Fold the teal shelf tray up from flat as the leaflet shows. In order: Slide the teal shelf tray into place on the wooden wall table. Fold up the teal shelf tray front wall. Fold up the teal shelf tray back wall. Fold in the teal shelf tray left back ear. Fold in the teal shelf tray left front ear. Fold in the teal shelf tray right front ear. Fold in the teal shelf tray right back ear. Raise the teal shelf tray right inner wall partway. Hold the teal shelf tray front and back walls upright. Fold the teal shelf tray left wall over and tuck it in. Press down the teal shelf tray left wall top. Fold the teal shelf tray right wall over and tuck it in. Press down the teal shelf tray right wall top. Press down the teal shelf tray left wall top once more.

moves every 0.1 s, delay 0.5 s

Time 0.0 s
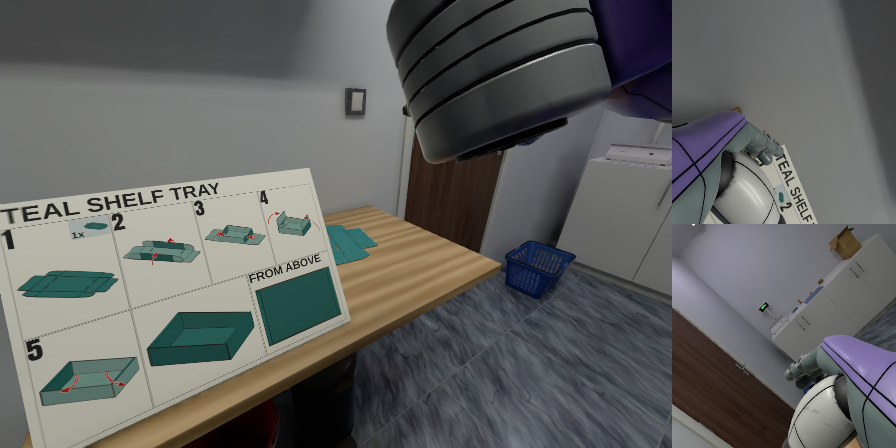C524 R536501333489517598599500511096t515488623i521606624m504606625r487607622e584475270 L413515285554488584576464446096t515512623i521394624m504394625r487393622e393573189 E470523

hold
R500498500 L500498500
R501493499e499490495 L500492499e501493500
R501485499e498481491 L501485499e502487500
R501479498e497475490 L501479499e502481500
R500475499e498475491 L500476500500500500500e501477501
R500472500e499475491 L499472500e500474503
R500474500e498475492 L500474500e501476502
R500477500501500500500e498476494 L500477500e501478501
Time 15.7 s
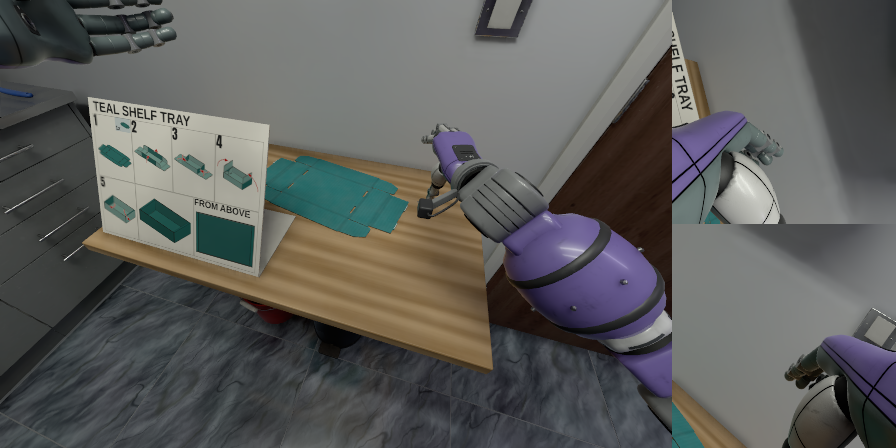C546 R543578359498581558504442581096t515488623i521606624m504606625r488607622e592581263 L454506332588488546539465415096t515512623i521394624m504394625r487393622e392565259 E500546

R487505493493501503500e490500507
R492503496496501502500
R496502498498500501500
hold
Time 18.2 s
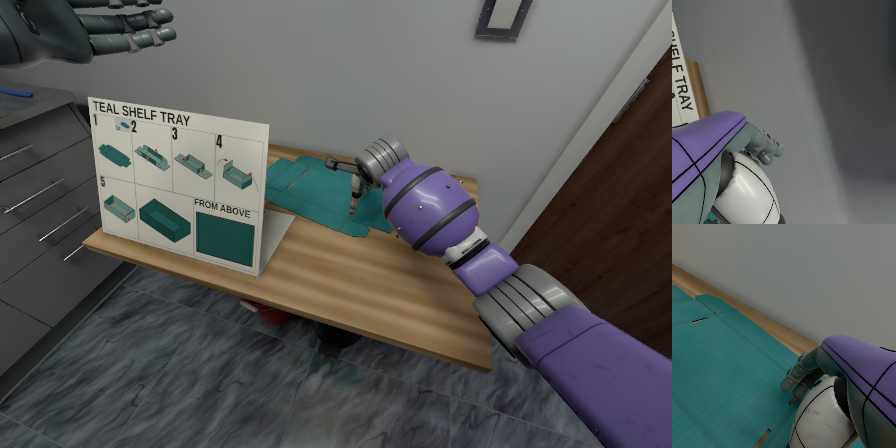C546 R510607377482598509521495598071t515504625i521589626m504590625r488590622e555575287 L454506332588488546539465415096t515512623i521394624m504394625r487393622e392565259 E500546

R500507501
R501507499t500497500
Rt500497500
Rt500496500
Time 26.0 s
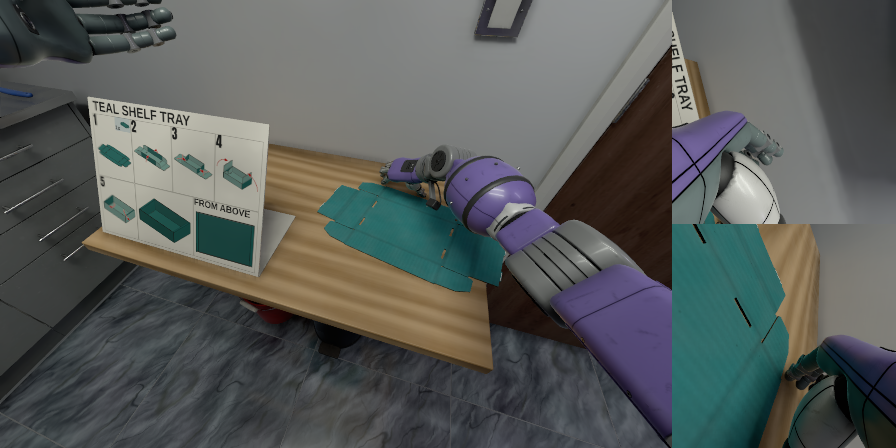C546 R546616397526583549414497551096t515488623i521605624m503606626r488606622e566564291 L454505332588488546539465415096t515512623i521394624m504394625r487393622e392565259 E500546

R477501480497488501500e509505494
R477500478497487502500
R478500477497487502500
R478500476497487501500
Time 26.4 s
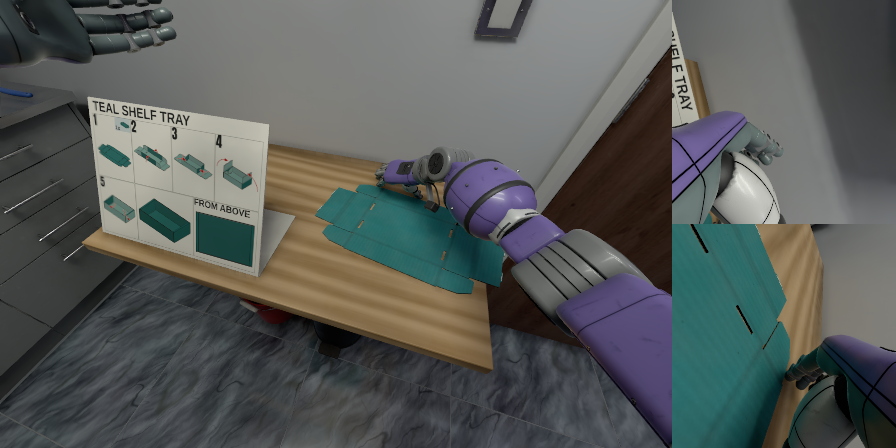C546 R541616393522584550411497545096t515488623i521605624m503606626r488606622e569567289 L454505332588488546539465415096t515512623i521394624m504394625r487393622e392565259 E500546

R480500475496487500500
R482500474496487501500
R482500473496487501500
R483500472497487500500
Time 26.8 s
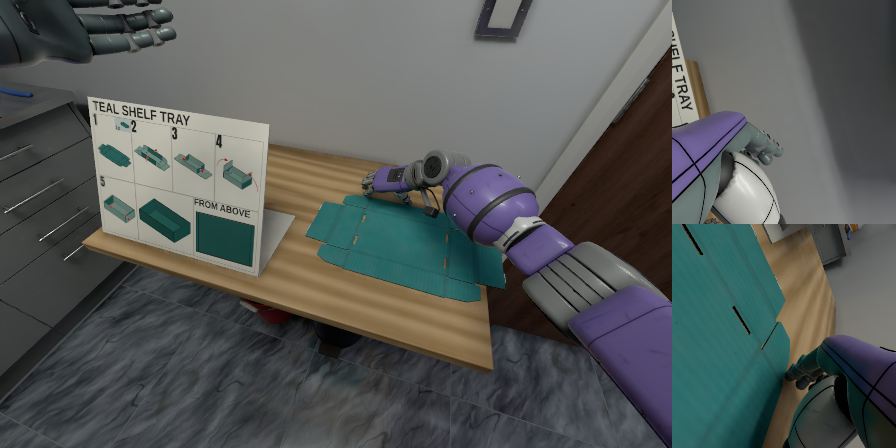C546 R531616384512586550404497528096t515488623i521605624m503606626r488606622e572569286 L454505332588488546539465415096t515512623i521394624m504394625r487393622e392565259 E500546

R485500472497487500500
R487500472496488500500
R489500474496489500500
R491500478497490500500
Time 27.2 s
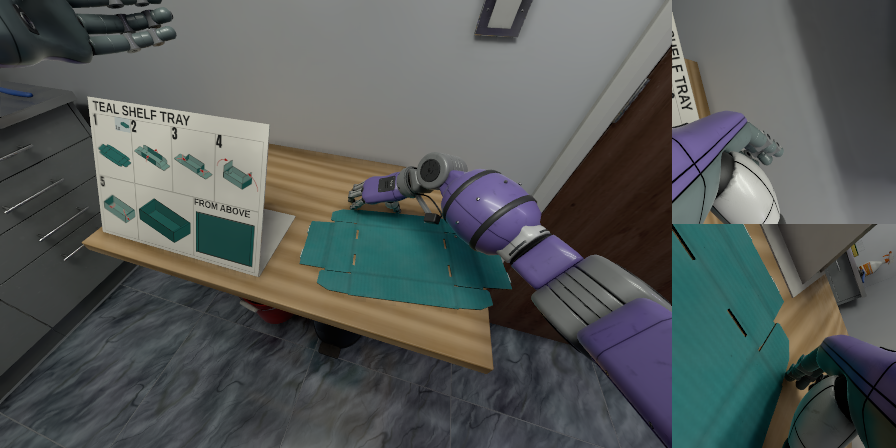C546 R523616372502588547401497510096t515488623i521605624m503606626r488606622e575572283 L454505332588488546539465415096t515512623i521394624m504394625r487393622e392565259 E500546

R495500487
R498501495499498500500
hold
hold
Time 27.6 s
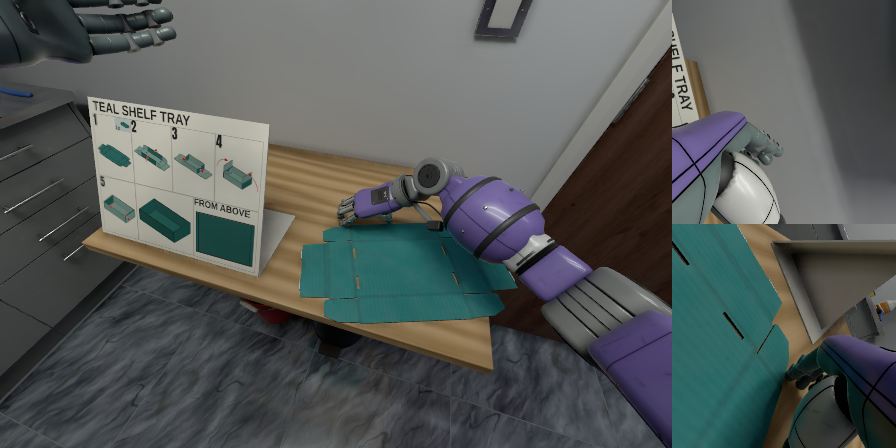C546 R517616361495590543400498492096t515488623i521605624m503606626r488606622e578573281 L454505332588488546539465415096t515512623i521394624m504394625r487393622e392565259 E500546

R498500493499497500500
R495500485499495500500
R494500480498492500500
R494500478498491500500
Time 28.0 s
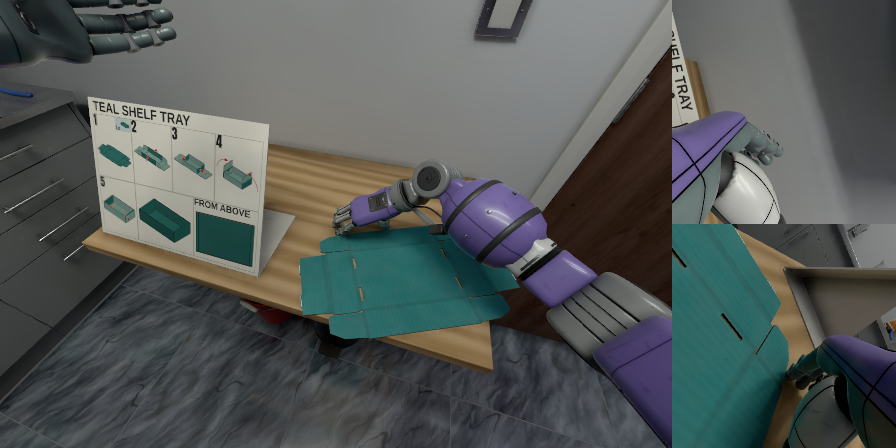C546 R515616357492591541401498487096t515488623i521605624m503606626r488606622e578574280 L454505332588488546539465415096t515512623i521394624m504394625r487393622e392565259 E500546

R495500480498492499500
R495501483498493499500e504498499
R496500488498495500500
R498500492499497500500
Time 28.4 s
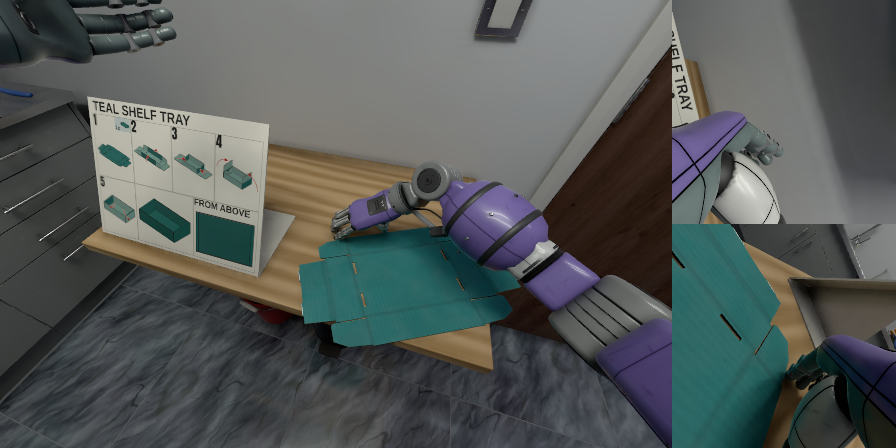C546 R513616352490592539402497480096t515488623i521605624m503606626r488606622e580575279 L454505332588488546539465415096t515512623i521394624m504394625r487393622e392565259 E500546

R500500496499498500500
R500499499
R499493504499501499500
R499486507498502499500t500502501i500497501m501498500r500498500
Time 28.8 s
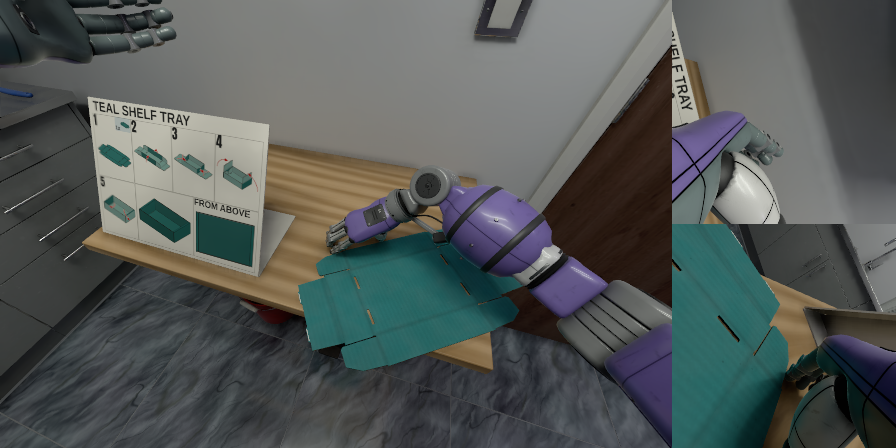C546 R511616344487593535405498470096t515488623i521605624m503606626r488606622e581575278 L454506332588488546539465415096t515512623i521394624m504394625r487393622e392565259 E500546

R499484510495506498500t500504501m501499500r500497500
R500488510493510497500t500516504i500491503m500495501r500494500
R501490512493512496500t500504501i500496500m500496500r500497500
R502491512493513496500t500502500i500497500r500496500
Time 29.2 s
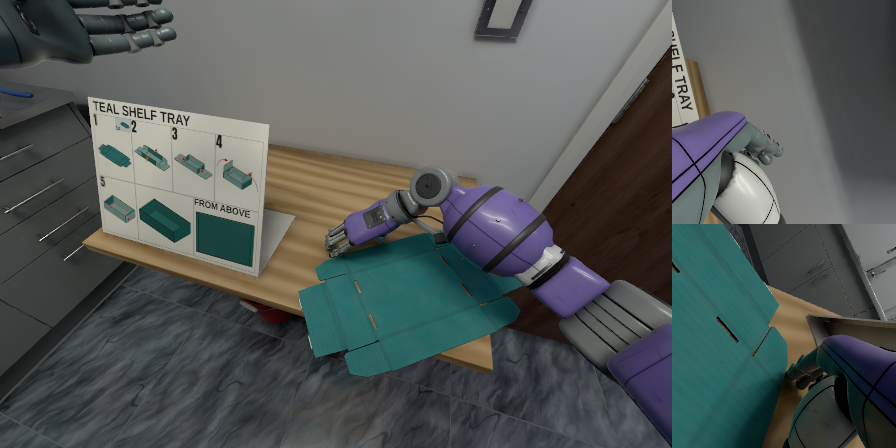C546 R511615344487593534405498469096t515488623i521605624m503606626r488606622e581574278 L454506332588488546539465415096t515512623i521394624m504394625r487393622e392565259 E500546

R501491512493513497500i500499499m500497499r500496500
R501491512493513497500t500501499i500497500m500496500r500495500
R502492512492513496500t500502500i500496500m500495500r500495500
R502492512492513496500t500503500i500496500m500495500r500495500
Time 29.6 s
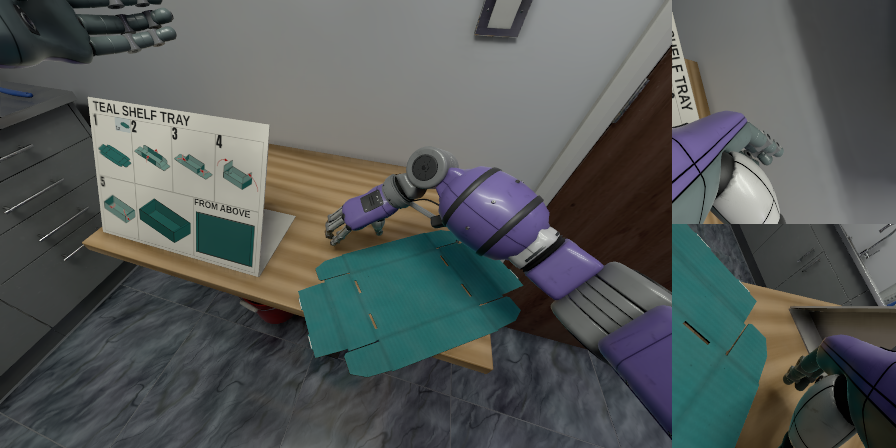C546 R512610348494596527402500481085t515499626i521598627m504601626r488601622e579570283 L454506332588488546539465415096t515512623i521394624m504394625r487393622e392565259 E500546

R502492512493513496500t500503500i500497500m500495500r500495500
R501491513493513496500t500506500i500497500m500495500r500495500
R502492512493513496500t500508500i500497500m500495500r500495500
R502491512493513496500t500505500i500494500m500495500r500495500
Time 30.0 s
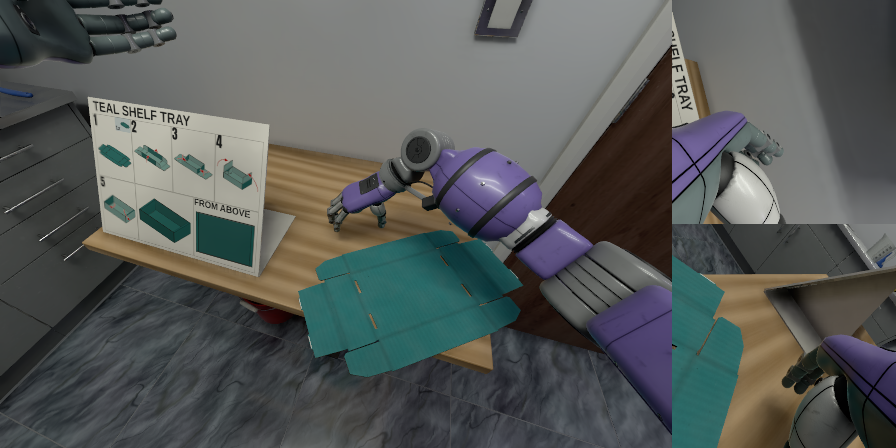C546 R512606353504599516400504500083t515498625i521595626m504597625r488595622e574566287 L454506332588488546539465415096t515512623i521394624m504394625r487393622e392565259 E500546

R503491512493513496500t500507500i500492500m500495500r500495500
R502492512493512496500t500502500i500497500m500495500r500496500
R501495508496508498500t500502500i500496500m500495500
R500498503499503499500t500502500
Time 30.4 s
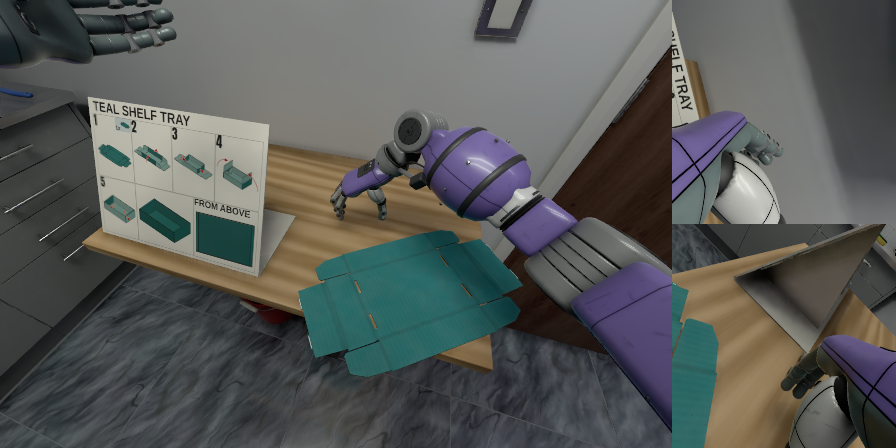C546 R514603357511599504402510519072t515504625i521591626m504590625r488589622e569561292 L454506332588488546539465415096t515512623i521394624m504394625r487393622e392565259 E500546

R500500500
Rt500505500i500498500m500498500
Rt501514498i500492499m500495499
Rt500500499i500499500m499500500
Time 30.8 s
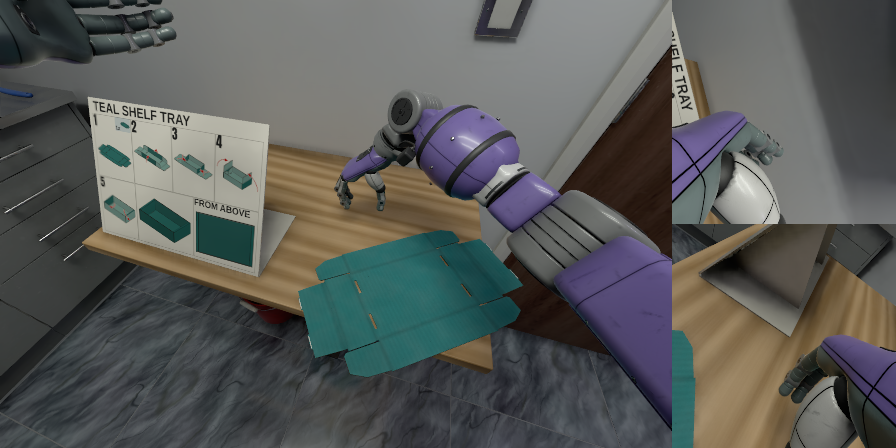C546 R515600361516598492407518533061t515509625i521584626m504584625r488584622e564555295 L454506332588488546539465415096t515512623i521394624m504394625r487393622e392565259 E500546

Rt500496500i500503500m500502500 B500499501
B499496502
B497492504
B495488507
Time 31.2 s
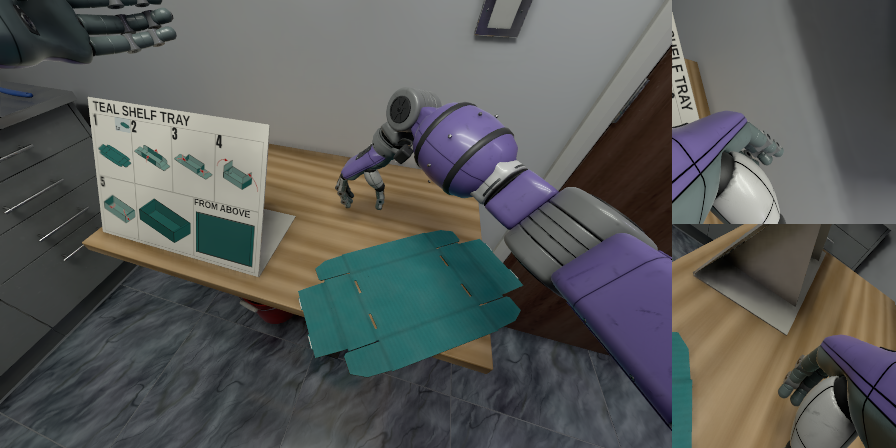C546 R515600361516598492407518533050t515515625i521580626m504581625r488583622e563555295 L454506332588488546539465415096t515512623i521394624m504394625r487393622e392565259 E500546

B493484510
B492480512
B491476514
B490473516
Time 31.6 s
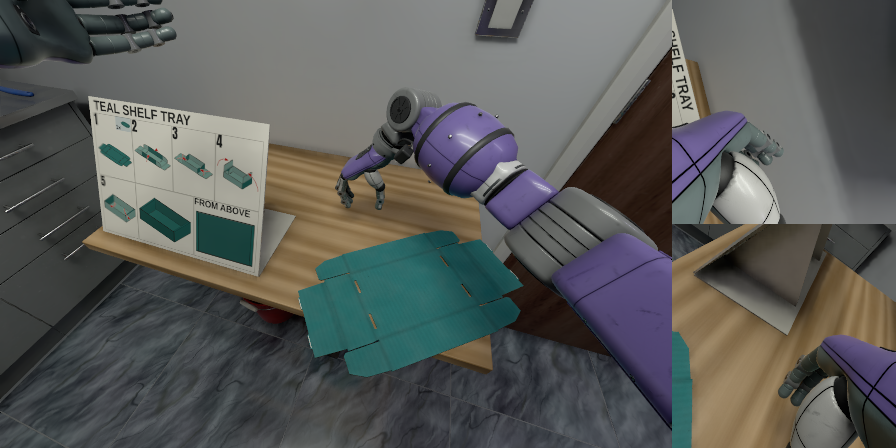C546 R515600361516598492407518533056t515512625i521582626m504582625r488583622e564555295 L454506332588488546539465415096t515512623i521394624m504394625r487393622e393565258 E500546

B489470518
B488467520
B487465521
B486463522
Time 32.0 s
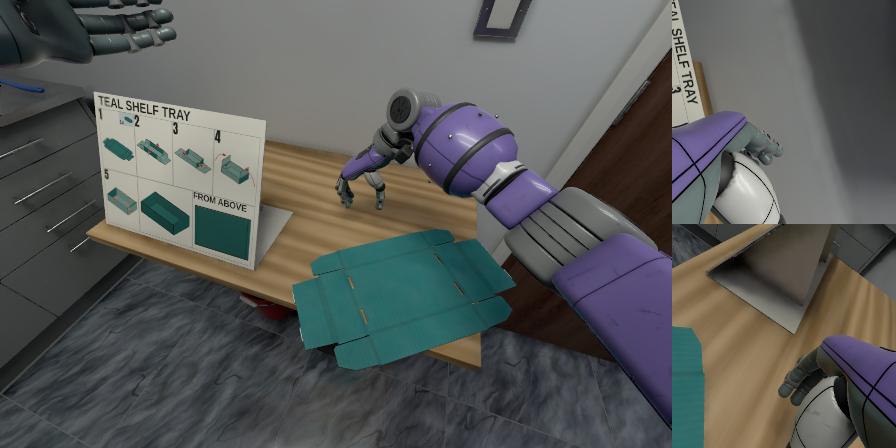C546 R515600361516598492407518533056t515511625i521582626m504582625r488583622e564555295 L454506332588488546539465415096t515512623i521394624m504394625r487393622e393565259 E500546

B485461523
B485461523
B486461523
B486460523
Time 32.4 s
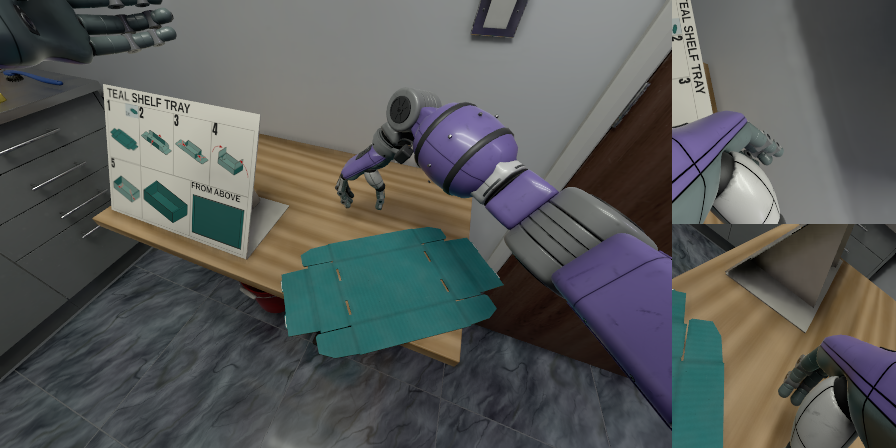C546 R515600361516598492407518533056t515511625i521582626m504582625r488583622e563555295 L454506332588488546539465415096t515512623i521394624m504394625r487393622e392565259 E500546

B486462522
B485462523
B486464522
B487465521
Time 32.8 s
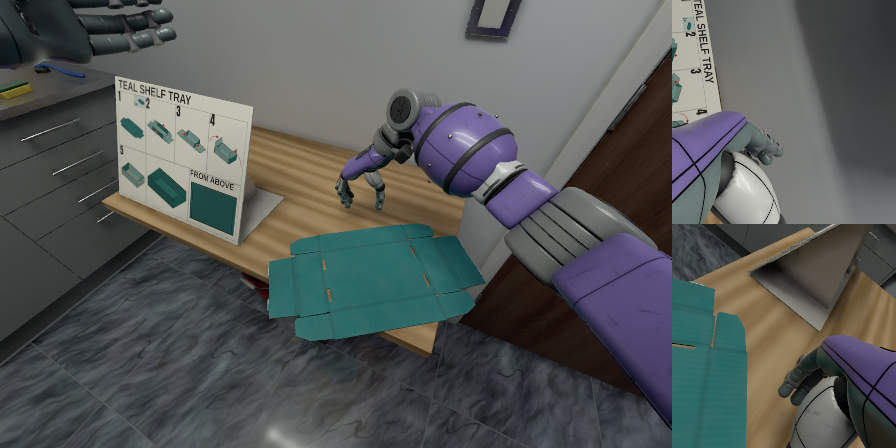C546 R515600361516598492407518533056t515511625i521582626m504582625r488583622e564555295 L454506332588488546539465415096t515512623i521394624m504394625r487393622e393565259 E500546

B488468519
B489470517
B490473516
B491477514
